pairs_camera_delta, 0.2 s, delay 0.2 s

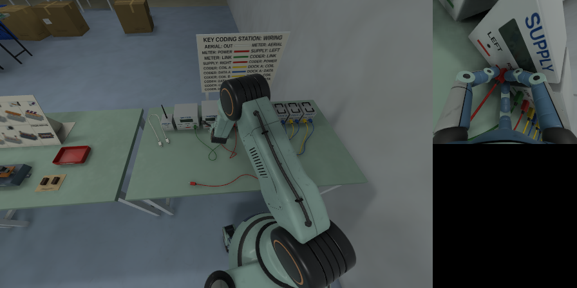R 0 -122 942, -5 -34 94, 85 -51 -14, 15, tips 0 -19 146, 6 4 141, -17 11 146. Base. Head -11 56. Camera 767, 0 -55 -83

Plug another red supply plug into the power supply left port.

position x=+0 y=+1 z=-2 grip=+15 thumb thumb_x=+0 thumb_y=-4 thumb_z=+0 index index_x=+14 index_y=+8 index_z=+6 middle middle_x=-3 middle_y=+1 middle_z=+0 | base forward=+0 left=+0 turn_left=+0.0
